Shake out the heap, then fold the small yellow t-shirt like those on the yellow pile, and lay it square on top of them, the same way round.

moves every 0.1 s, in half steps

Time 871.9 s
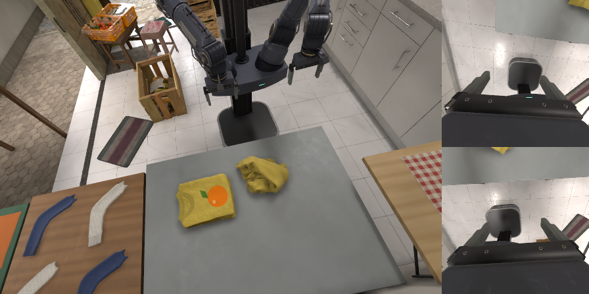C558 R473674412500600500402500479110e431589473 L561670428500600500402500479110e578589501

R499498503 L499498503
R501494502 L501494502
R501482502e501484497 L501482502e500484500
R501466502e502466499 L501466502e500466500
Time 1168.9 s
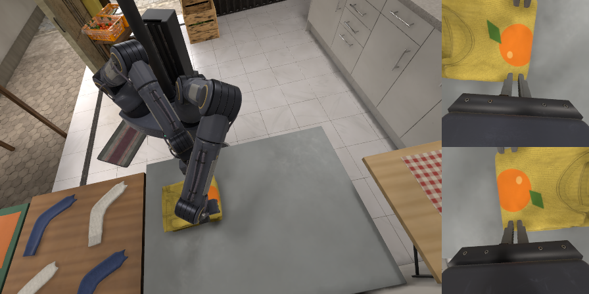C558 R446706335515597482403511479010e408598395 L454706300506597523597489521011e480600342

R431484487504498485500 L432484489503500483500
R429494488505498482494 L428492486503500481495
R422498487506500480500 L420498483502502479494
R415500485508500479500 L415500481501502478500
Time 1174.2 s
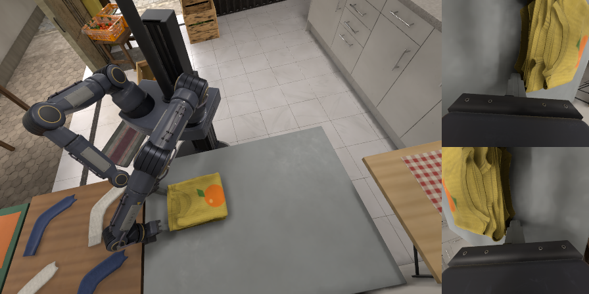C558 R403728326560580497421559482000e333616356 L411728290553580528579441517000e423637323

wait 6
R500498500
hold
hold
hold
R503498503 L503500503
R506498504 L506500504
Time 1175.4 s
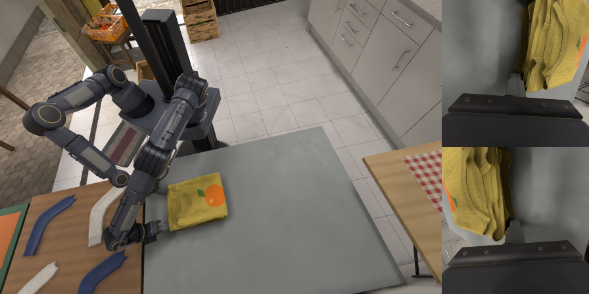C558 R404728326560580497421559482000e334616356 L411728290553580528579441517000e424637323

R511498504 L511500506
R513498505 L513500505
R513498505 L515502504
R513500505 L515502504
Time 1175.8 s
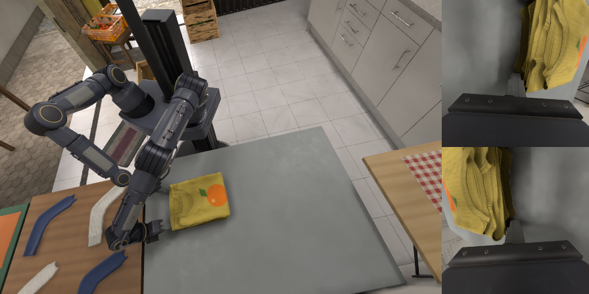C558 R406728327560580497421559482000e335616356 L413728291553580528579441517000e425636323

R512500503 L516502506
R512500503 L516500506
R515500504 L518500505
R515500504 L518502505
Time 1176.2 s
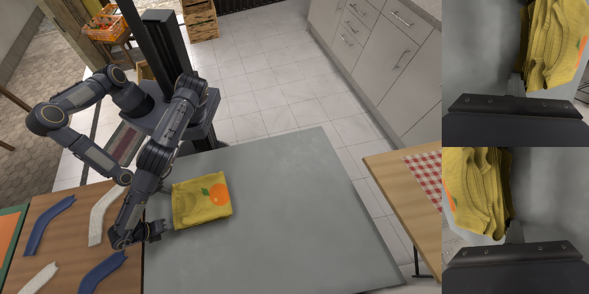C558 R408728327560580497421559482000e337616356 L416727291553580528579441517000e427634323

R515500504 L516502506
R513500505 L515502504
R512500503 L513500505
R511500504 L511500504
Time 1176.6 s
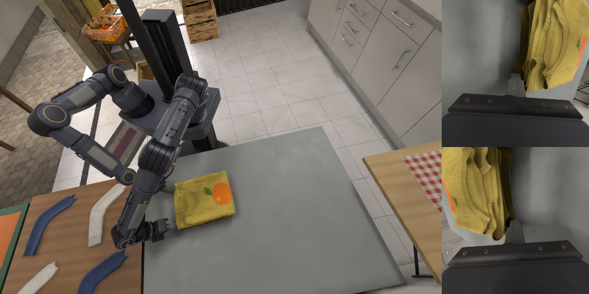C558 R411728328560580497421559482000e339616355 L419728292553580528579441518000e429633323

hold
hold
hold
R494498501 L495498502
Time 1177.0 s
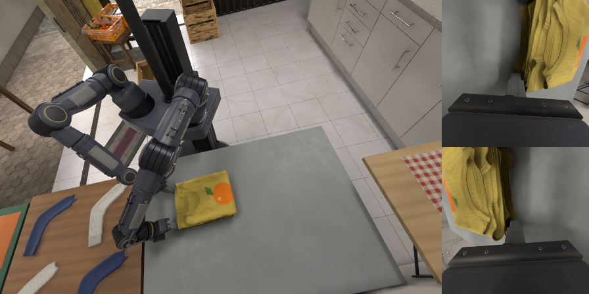C558 R412728328560580497421559482000e339616355 L419728292553580528579441517000e430633323

R487496499502500499500 L489496500499500498500
R481490497501500497500 L482490499501500497500
R481482497501500497510 L481482497501500497510
R488474499499500498507 L487474499501500497507
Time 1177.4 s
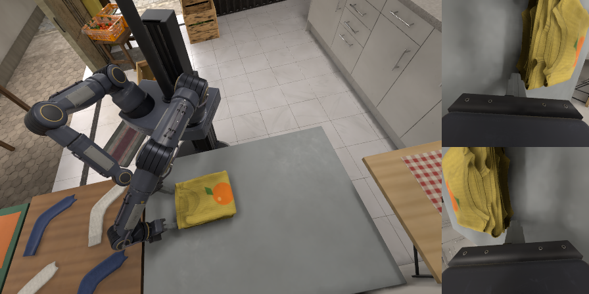C558 R409726327561579497422560483000e336615356 L417726291554579528578440517000e427634323

R496468500498502496509 L495466502501498497509
R500462500498502496500 L500458504503498497500
R502454499498502496500 L502454504504498498510
R505454498498502495507 L502456505504498498500
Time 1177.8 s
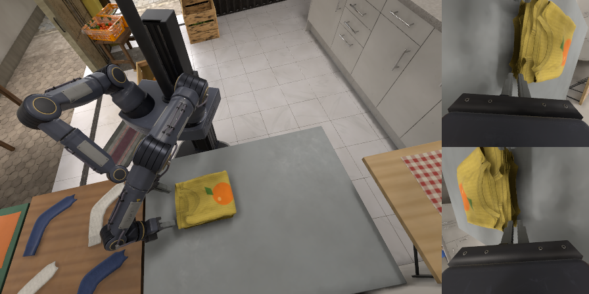C558 R408717327563577495423562483011e334610359 L416717291555577530577438517010e427630324

R506462499498502495511 L504460505503498497509
R511470500498502496500 L510468507503498497500
R519474503499502498509 L518474507501498497509
R530480504499502498500 L529480511502498499500
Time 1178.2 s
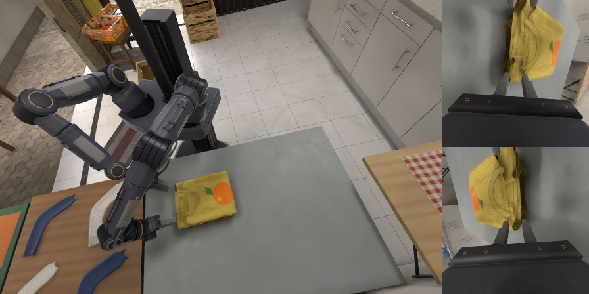C558 R411711327565576494424563484028e333606361 L419711292557576532575436517028e428625324

R536484506499500498504 L534484511502500499504
R534490507499500498500 L533490510502500499500
R527494506 L526494508
R513498505 L514496507
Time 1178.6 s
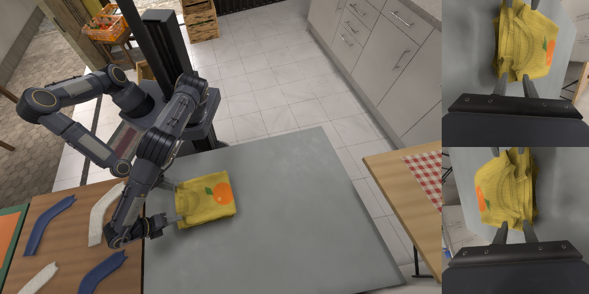C558 R418710327566575493425564484032e337605360 L425709294557575533575436516032e433621325

hold
hold
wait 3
L498500501
hold
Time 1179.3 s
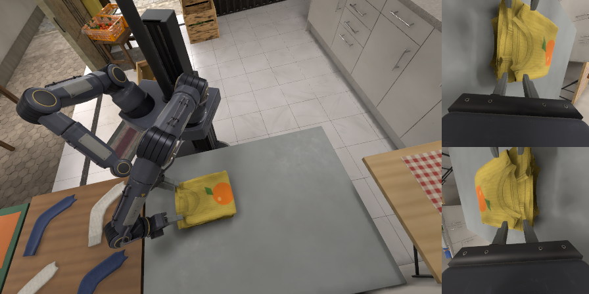C558 R418710327566575493425564484032e337605360 L425709294557575533575436516032e434621325

hold
R501498502
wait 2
R504500505499500498500 L505500502501500497500
R509502509 L511502504
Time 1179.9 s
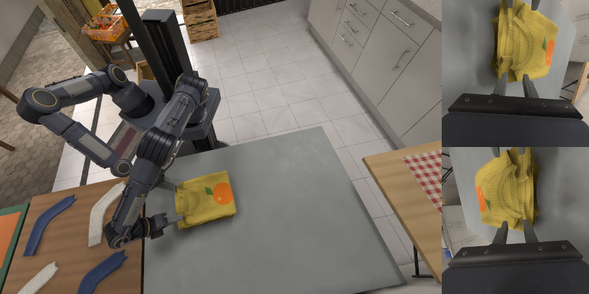C558 R418710328566575493425564484032e337606360 L425710294557575533575436516032e433621324

R515506513501500497500 L515506504501500497500
R517506514500500496503 L519508504501500497503
R517508514500500496500 L518510505500500496500
R514510511 L515508504
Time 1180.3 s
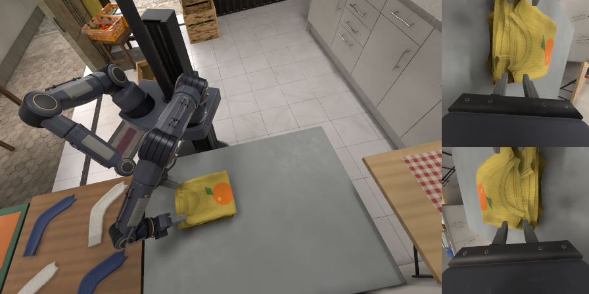C558 R421711330568573493427566484032e337609359 L429712294559573534573434516032e434622324

R512510508501500497500 L510508502
R509510505 L508510503
R506512504 L504510505
R503510503 L504510505
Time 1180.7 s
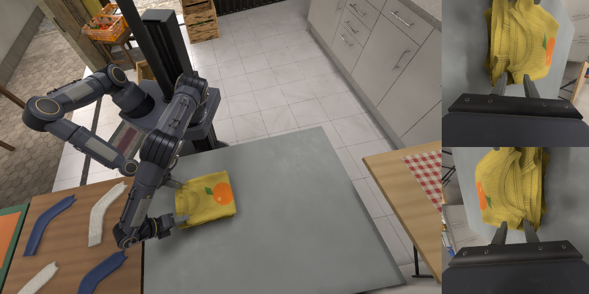C558 R423714331569573494428567484035e337612357 L430714295559573534573433516035e435623324

R503508503 L503508503
R501506502
hold
L499500503
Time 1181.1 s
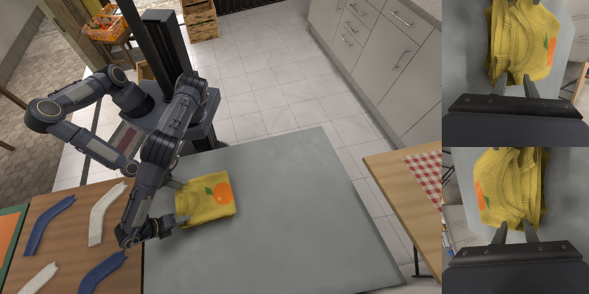C558 R424715331569572494428567484035e337613357 L431715295559573534573434516035e435624324

R501502502
hold
R501502502500500500489 L501500502499500498489
L503502503
R503504503500500500484 L506502504500500500484
R508506503 L508504503
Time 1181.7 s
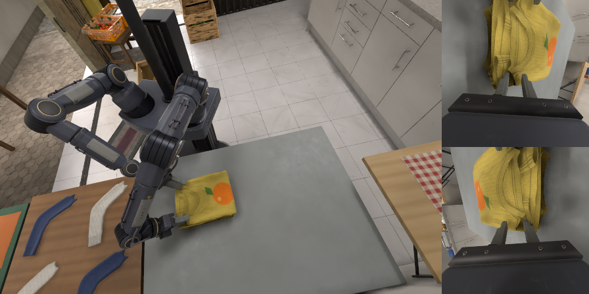C558 R424715331569573494428567484035e337613357 L431715295560573534573433516019e435624323

R508506503500500500479 L508502503500500500494
R509508505 L506502504
R508504503500500500486 L505502502500500500496
R505500502 L503502503
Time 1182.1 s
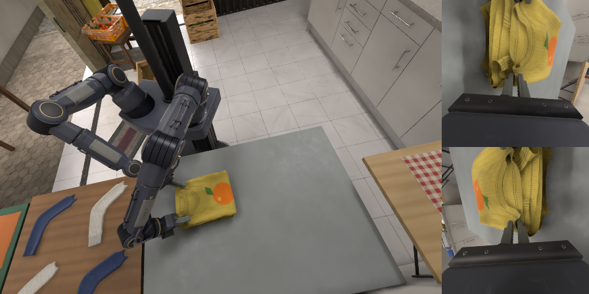C558 R425716331568573494427567484009e338614356 L433716295560573534573433516009e436624323

R503500503498500501497 L503502503500500500497
R503502503 L504500505
R504502505499500498495 L506500504
R503502503
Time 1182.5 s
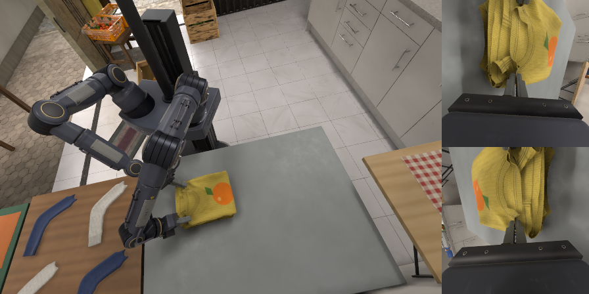C558 R426717331568573494427567484002e339615356 L433717295560573534573433516003e436624323

R502502504 L503502503
R501500502
hold
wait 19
R499496503 L499496503
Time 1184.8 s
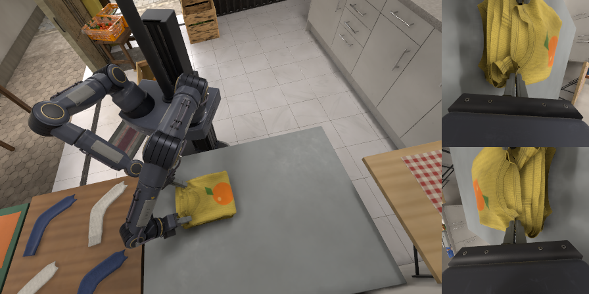C558 R427717331569572494428567484002e339616356 L434717296560573534573433516003e437624323

R498492501 L498492501499500498500
R496488502501500497500 L496486502501500497500
R496484502 L496484502501500497500
R496484502501500497500 L496484502501500497500
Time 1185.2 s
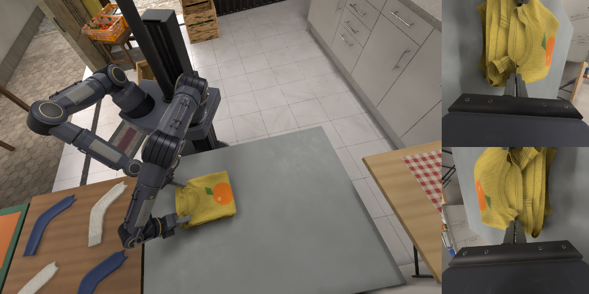C558 R426715331569572494428568484002e338615356 L433715295561572534572432515003e436624323

R496484502501500497500 L496482500500500496500
R496486502 L496484502
R496488502501500497500 L496490502
L499494503
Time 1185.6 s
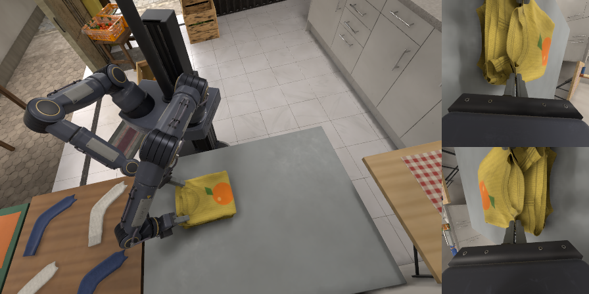C558 R425712331570571494429569485002e336613357 L433713295562570535570431515003e435623324

R499498503499500498500
hold
hold
hold
L499498503500500500515
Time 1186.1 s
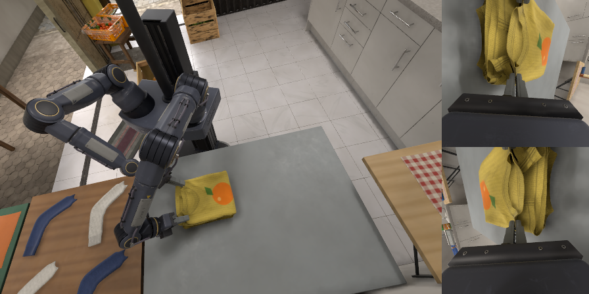C558 R425712331571570494430570484002e335613357 L433712295562570535570431515003e435623324

hold
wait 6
L501498502500500500482
hold
hold
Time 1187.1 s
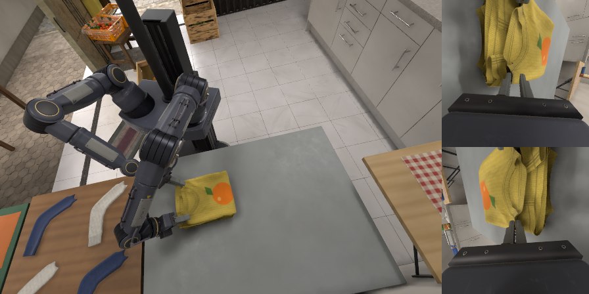C558 R425712331571570494430570484002e335613357 L433712295562570535571431515018e435623324

hold
hold
hold
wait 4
R498498501 L496498502499500498500
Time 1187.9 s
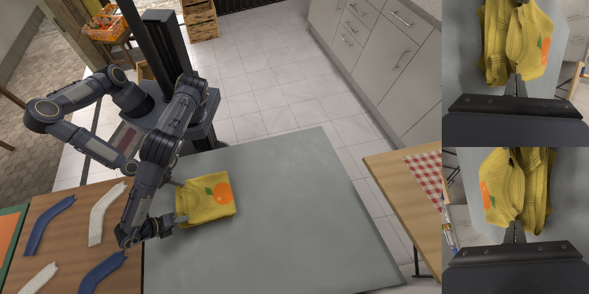C558 R425712331571570494430570484002e335613357 L433712295562570535571431515002e435623324

R496496500 L494496501
R491494500501500497500 L492494501499500498500
R489494500 L492494501501500497500
R489496500500500496500e487504501 L489496500500500496500
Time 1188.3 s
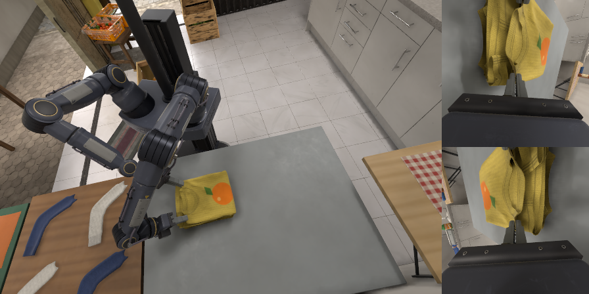C558 R424712331572570495431570485002e334613357 L431712295563569535569430515002e433623324

R489496500500500496500 L488496499500500496500
R489498500500500496500 L489496500500500496500
R489498500502500495500 L489498500
R489500500 L489500500500500496500
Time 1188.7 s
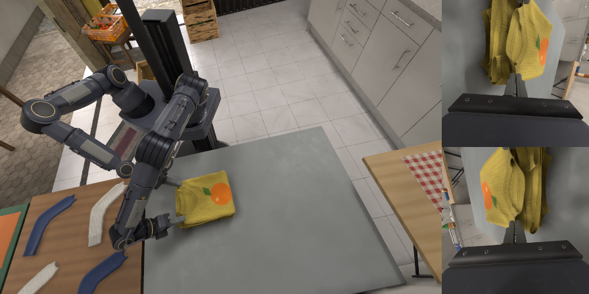C558 R422711330573568495432572485002e331615358 L429711295565568535567428515002e431625324

R491500500500500496500 L491502500502500495500
R491502500500500496500 L491502500
R489504500500500496500 L491502500500500496500
R491504500500500496500 L492502501
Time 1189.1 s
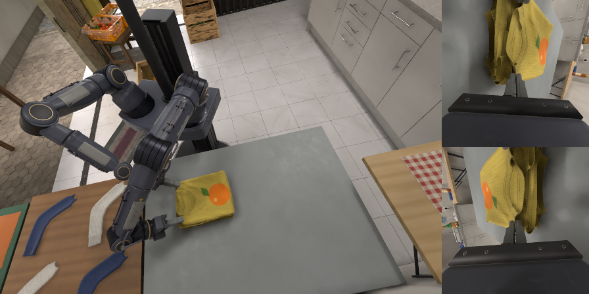C558 R420712330576565495435575486002e327617358 L427712294567565536565425514002e428628324

L495502502
R498500501
hold
hold
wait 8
